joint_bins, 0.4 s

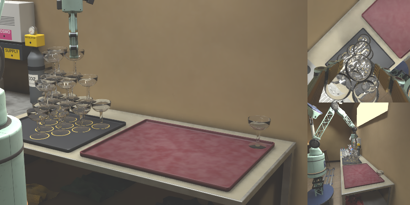R joints -9 26 109 0 45 66, 709 109 1108, 0 0 -100, -84 -55 0, 106. Torso joints 160. Base. Camera -1003 -1030 1459, 88 40 -27, 42 -91 1

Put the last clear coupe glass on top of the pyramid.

128 124 125 128 135 128 154 128 128 128 128
